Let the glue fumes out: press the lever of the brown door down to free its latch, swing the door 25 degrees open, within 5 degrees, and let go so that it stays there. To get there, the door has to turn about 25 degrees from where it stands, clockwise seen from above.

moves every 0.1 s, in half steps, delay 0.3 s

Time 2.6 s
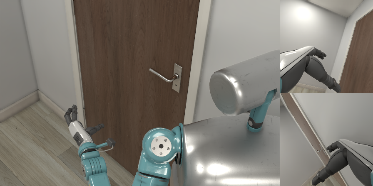C543 R591777517405525520517487598096t515488623i521606624m504606625e673785425 L459763500520528594585543469096t515512623i521394624m504394625e498770381

hold
R500504500 L500504500
R500514500e497514498 L500512500e502512501
R500526500e493530495 L500526500e502524501
R500538500e492542497 L499538502e502536501
R499546502e495544497 L499546502e503538502
R500556500e498542496 L500556500e504536501
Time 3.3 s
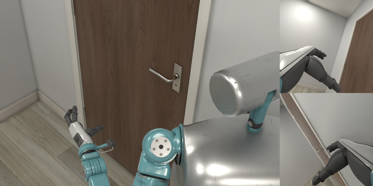C543 R591780517405525520517487598096t515488623i521606624m504606625e672788425 L459766500520528594585543469096t515512623i521394624m504394625e498773381

R502550501e500540497 L500550500e503534500
R500544500e498542499 L500544500e500534500
R500540500e496544499 L502540501e500534500
R500542500e497544498 L500542500e500534500
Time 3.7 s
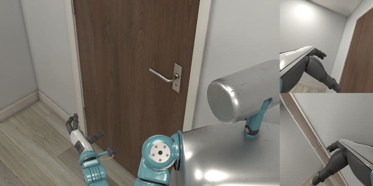C543 R591791517405525520517487598096t515488623i521606624m504606625e671796424 L459777500520528594585543469096t515512623i521394624m504394625e499780382

R500542500e497542500 L500542500e502534501
R500542500e498542499 L500542500e502532501
R500542500e498542499 L500542500e500532500
R500544500e498542499 L500544500498500499500e500532500
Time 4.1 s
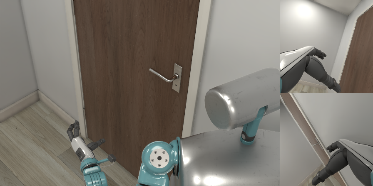C543 R591800517405525520517487598096t515488623i521606624m504606625e671806424 L459786500520528594585543469096t515512623i521394624m504394625e499788382

R500546500e498542499 L500544500e500530500
R500542500e497542498 L500542500e500530500
R500540500e496542499 L500542500e500528500
R500540500e498540499 L500542500e500528500
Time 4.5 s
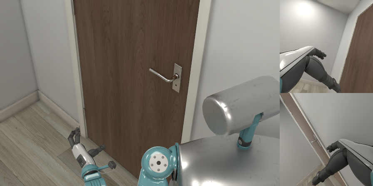C543 R591810517405525520517487598096t515488623i521606624m504606625e670815424 L459795500520528594585542469096t515512623i521394624m504394625e499794382

R500536500e497540498 L500536500502500501500e500526500
R500528500e494540498 L500526500e500524500
R498514499e494526498 L501514498e501514498
hold
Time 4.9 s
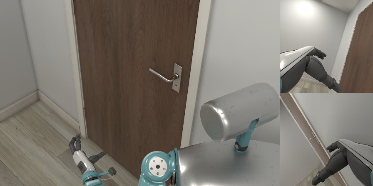C543 R591818517405525520517487598096t515488623i521606624m504606625e670823423 L459804500520528594585543469096t515512623i521394624m504394625e499800382

hold
hold
L499502502
hold
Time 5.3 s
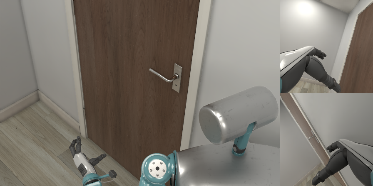C543 R590819517405525520517487598096t515488623i521606624m504606625e669827423 L459805499520528594585543469096t515512623i521394624m504394625e499802382

Lt505497501i500497499m500499500
Lt534476501i501487494m500492499
Lt557446489i503478488m500478495
Lt552420469i505469477m500465486
Lt515412454m500469484
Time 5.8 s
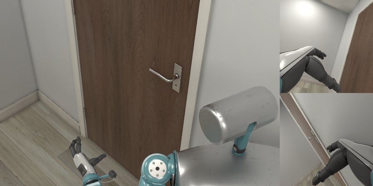C543 R590820517405525520517487598096t515488623i521606624m504606625e669827423 L459805500520528594585543469096t519510624i521393624m504393625e499802382

Lt485434462m500480487
Li501493493m500490491
Lt486488494i501497497
Lt496498499i499515508m501508505
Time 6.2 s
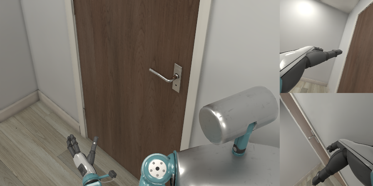C543 R590820517405525520517487598096t515488623i521606624m504606625e669827423 L459805500520528594585543469044t578419587i526364605m504356611e499802382

Lt502502502i498540512m501533514
Lt503504503i497550504m501552509
Lt504505503i498538495m500551498
Lm500530494
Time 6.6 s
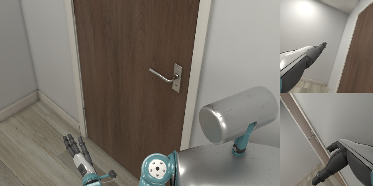C543 R590820517405525520517487598096t515488623i521606624m504606625e669827423 L459805500520528594585543469020t559398576i526370609m504356610e499802382

Lt503503501i500507496
Li500504497m500505498
Lm500503498
L504498505499502502500
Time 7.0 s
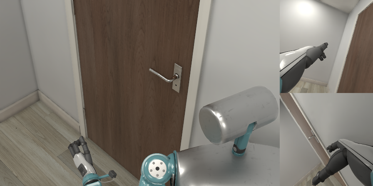C543 R590820517405525520517487598096t515488623i521606624m504606625e669827423 L459805500520528594585543469000t563403579i523417608m505412613e499802382

L512496518499504504500
L524492539497510508500
L540488562495516514500
R500500500 L553482581493522520500
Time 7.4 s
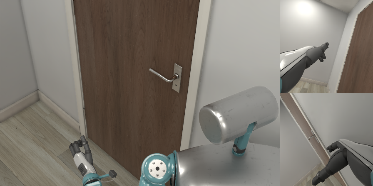C543 R590820517405525520517487598096t515488623i521606624m504606625e669827423 L460805501521528594584544468000t564405580i523420605m505416611e498803383

L563478595492526521500
L567476600491528523500
L567476600492530526500
L565478599492530526500
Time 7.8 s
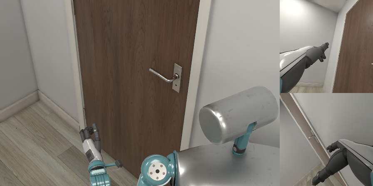C543 R590820517405525520517487598096t515488623i521606624m504606625e669827423 L471802517531535588572552454000t564405580i523420605m505416611e490812395

L562478597492530526500
L559478593490530525500
L559480590490530525500
L556480588491530523500e420440615
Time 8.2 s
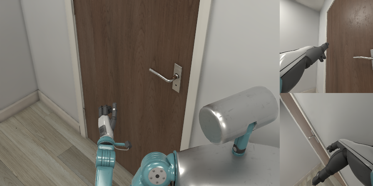C543 R590820517405525520517487598096t515488623i521606624m504606625e669827423 L486797538541547578549561438000t564405580i523420605m505416611e474816418

L552480586493530524500e428424613
L550482582493530524500e441414612
L547482579490528525500e465424612
L543482579490528525500e492444609
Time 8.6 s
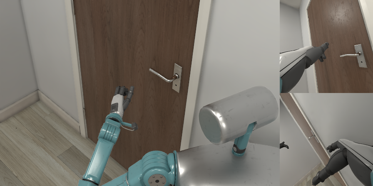C543 R590820517405525520518487598096t515488623i521606624m504606625e669827423 L498793556547560565523563426000t564405580i523420605m505416611e458805443

L540482575493528524500e510458605
L539482574493530524500e524470605
L538482571491530523500e539476605
L539480569491530523500
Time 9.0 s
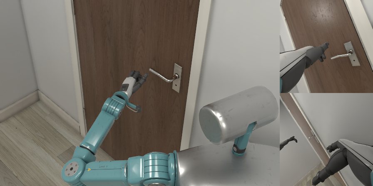C543 R590820517405525520518487598096t515488623i521606624m504606625e669827423 L508790572546573551495559420000t564405580i523420605m505416611e454792466

L537480565493530524500
L530484558494526523500
L523488548495522518500
L514490532495516514500
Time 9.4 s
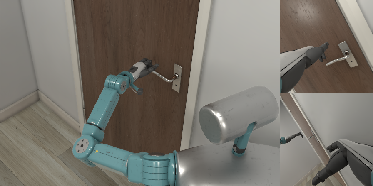C543 R590820517405525520518487598096t515488623i521606624m504606625e669827423 L515787586542583536467551420000t564405580i523420605m505416611e464786488

L509492519498510510500
L506496509
hold
L500500503500500500500
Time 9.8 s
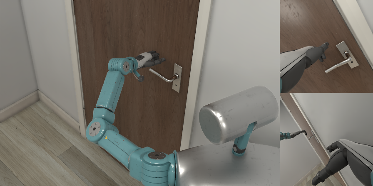C543 R590820517405525520517487598096t515488623i521606624m504606625e669827423 L519785593536589528452544424000t564405580i523420605m505416611e473781499

hold
L500500500
L503504502
L509512511
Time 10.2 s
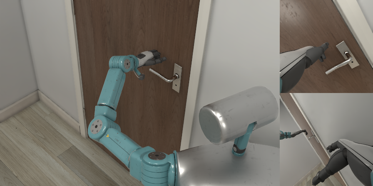C543 R590820517405525520517487598096t515488623i521606624m504606625e669827423 L519785594536589527451543424000t564405580i523420605m505416611e474780499

L515526520
L517536524
L516546519
L511550512
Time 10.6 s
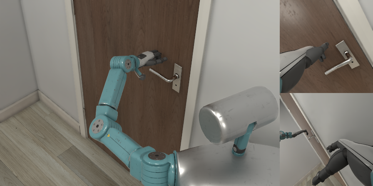C543 R590820517405525520517487598096t515488623i521606624m504606625e669827423 L521787596536589528451543424000t564405580i523420605m505416611e476781501

L505552506i499513493m500514492
L500548503
L500542500i500512492m500514492
L502534501i500510491m500512490
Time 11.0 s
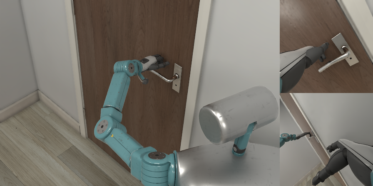C543 R590820517405525520517487598096t515488623i521606624m504606625e669827423 L523797599536589528451543424000t564405580i523423604m505420609e479785502

L503526502i500499501m500510490
L505518503m500509489
L503512502m500507489
Li500498501m500507489
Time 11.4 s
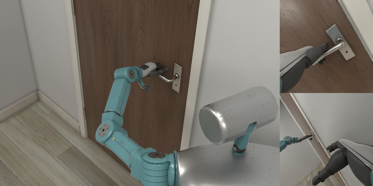C543 R590820517405525520517487598096t515488623i521606624m504606625e669827423 L524805599536589528451543424000t564405579i522437594m505438596e480788501

L500510503t500500501m500507488
Lm500506488
Lm500505487
L502510501497500500500i500503498m501500500
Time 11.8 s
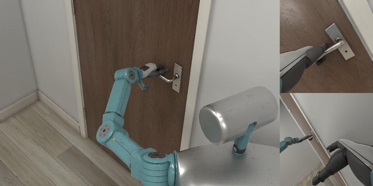C543 R590820517405525520517487598096t515488623i521606624m504606625e669827423 L524805599537589528452544424000t565404579i522432599m505447582e481789501

L505514503493500495500i500504497m500500499
L509520501488500489500i500505496m500500499
L513528499479500481500i500505496m500500498
L515536496473500476500i500505495m500500497
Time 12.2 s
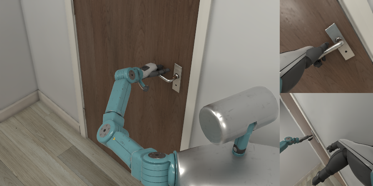C543 R590820517405525520517487598096t515488623i521606624m504606625e669827423 L525806600538589526452543424000t565404579i522434597m505450575e482789501

L519536494471500475500i500505495
L520536492470500474500m500500496
L524536490470500474500i500503497
L525536488470500474500i500503497m500500497
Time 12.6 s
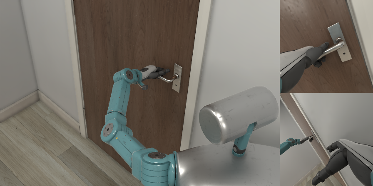C543 R590820517405525520517487598096t515488623i521606624m504606625e669827423 L528809598553584512459538417000t566404579i522440591m505451571e485789503

L528534485468502473500i500503496m500500497
L528532485471502475500m500500497
L526528487475502480500i500502496m500500497
L520526485479502485500i500502496m500500497
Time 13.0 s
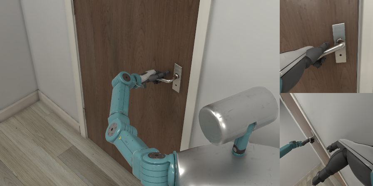C543 R590819516405525520517487598096t515488623i521606624m504606625e669827423 L532813594570571496466528410000t566405579i522444587m505451567e490790505

L513522485484504491500m500500497
L503518482488504496500i500502496m500499497
L487516476492506501500i500502496m500499497
L471514468497506505500
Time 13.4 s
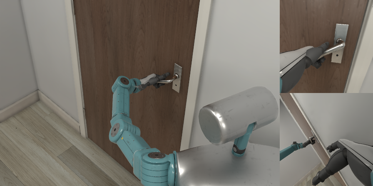C543 R590820517405525520517487598096t515488623i521606624m504606625e669827423 L535815592579560487469521407000t566405579i522447582m505451565e492791506

L458512463501508508500i500501496m500499497
L444508461507510515500i500501496
L430504461512510521500e445500471
L420502461516512523500i500501496e442492467
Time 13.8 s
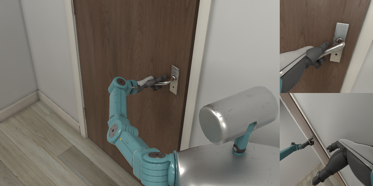C543 R590820517405525520517487598096t515488623i521606624m504606625e669827423 L529815586577561481463518409000t566404579i522448578m505451564e488792503

L414502462517512524500
L415500465519510525500i500501496
L415498468520510524500
L413498471520510524500i500501496
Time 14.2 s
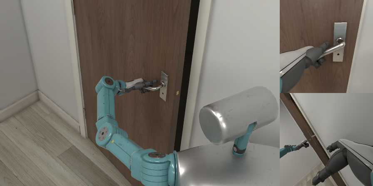C543 R590820517405525520517487598096t515488623i521606624m504606625e669827423 L513814579566573483452523415000t566405579i522450576m505450564e478789498

L413496474520510524500
L412496475521508522500i500501496
L411496477521508519500
L414496479519506518500i500501496
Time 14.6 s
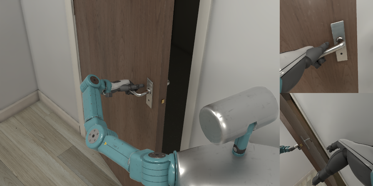C543 R591820517405525520517487598096t515488623i521606624m504606625e669827423 L495811573553584490441528424000t566405579i522452575m505450564e470786494

L421496484517504517500
L433498487514504515500i500501496
L442498491514502512500
L452500496510502510500i500500496
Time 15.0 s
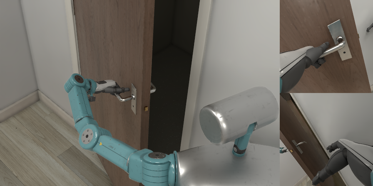C543 R591819517405525520517487598096t515488623i521606624m504606625e669827423 L478808569543590500432532434000t566405579i522454572m505450564e465781491

L459502496509500509500i501500496
L468504500505498506500
L477506501504496505500i500500496
L487506505
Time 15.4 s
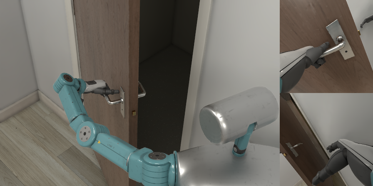C543 R591820517405525520517487598096t515488623i521606624m504606625e669827423 L469806567538593506427533440000t566405579i522456569m505450564e464777492

Li500500496
L494508505
Li501500497
Li500500497
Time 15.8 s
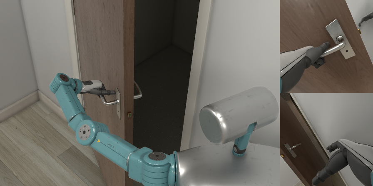C543 R591819517405525520517487598096t515488623i521606624m504606625e669827423 L466806566536593507426533441000t567405579i522457566m505450564e464776492

L494506505i500500501m500501500
L492506504502496501500i499493520m500498520
L488504504i500473537m500481540
L486502502502496501500i501464535m500466541
L486496500
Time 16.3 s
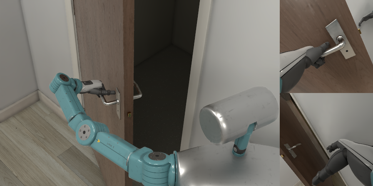C543 R591819517405525520517487598096t515488623i521606624m504606625e669827423 L466806567536593508426533441000t567405579i522457569m505452569e464776492

L483490496t498500501
L485480494i501494501m500493502
L491468496t499500500
L495458497500498500500
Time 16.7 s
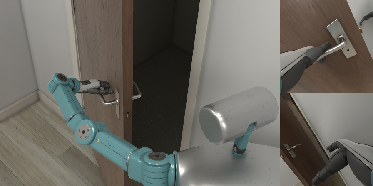C543 R590820517405525520517487598096t515488623i521606624m504606625e669827423 L463805566535593509427533441000t565404580i523422604m505419610e463774492

L496450499
L492446497500494500500t501500500
L485446494500490500500
L469454488500484500500
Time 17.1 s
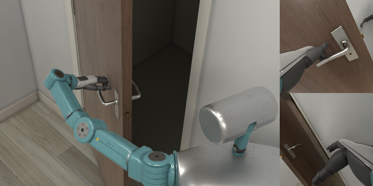C543 R590820517405525520517487598096t515488623i521606624m504606625e669827423 L461796566535593510427533440000t564404580i523420604m505416611e462770492

L455464483500478500500e472492463
L449474482500474500500
L449482482500476500500
L457488485503480500500
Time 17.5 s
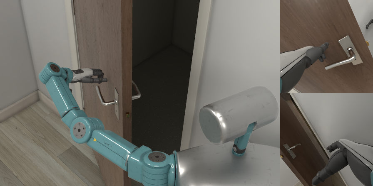C543 R590820517405525520517487598096t515488623i521606624m504606625e669827423 L455786564533593513435533432000t565404580i523420604m505416611e458768487

L469496488500486500500
L483498493500494500500
L493500500500498500500
hold
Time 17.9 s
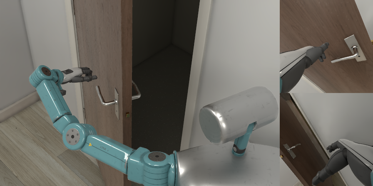C543 R590820517405525520517487598096t515488623i521606624m504606625e669827423 L446784561531593518445533423000t565404580i523420604m505416611e454768481

hold
hold
hold
L500500500
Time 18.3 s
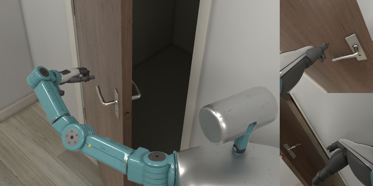C543 R590820517405525520517487598096t515488623i521606624m504606625e669827423 L445784561531593519446533423000t565404580i523420604m505416611e454768481

hold
hold
hold
hold
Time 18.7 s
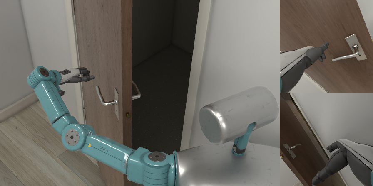C543 R590820517405525520517487598096t515488623i521606624m504606625e669827423 L445784561531593519446533423000t565404580i523420604m505416611e454768481

hold
hold
hold
hold
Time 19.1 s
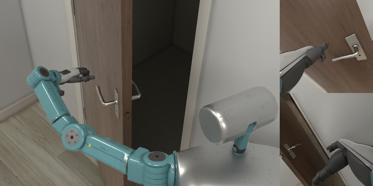C543 R590820517405525520517487598096t515488623i521606624m504606625e669827423 L445784561531593519446533423000t565404580i523420604m505416611e454768481

done
